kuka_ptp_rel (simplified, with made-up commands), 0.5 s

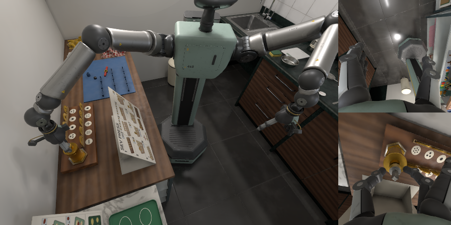R joints -51 144 -23 66 -2 55 -85, 539 -652 963, 0 1 -100, -75 -66 -1, 39, tips 0 -30 145, 23 103 129, 0 27 147, -23 103 129. L joints -23 131 17 122 -59 25 -127, 435 372 1015, 0 0 -100, 0 -100 0, 126, tips 0 76 145, 23 -74 147, 0 -74 147, -23 -74 147. Torso joints 716. Base. Camera 890 -183 1706, -61 2 -79, -2 100 4

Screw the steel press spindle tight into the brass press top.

R: PTP_REL {A1 -0.21, A2 -0.14, A3 0.43, A4 -0.35, A5 -0.85, A6 0.01, A7 1.51}
R: GRIP(22.8)
R: SET_thumb({thumb_x 0.0, thumb_y 9.4, thumb_z -0.1})
R: SET_middle({middle_x 0.0, middle_y -9.9, middle_z 0.1})
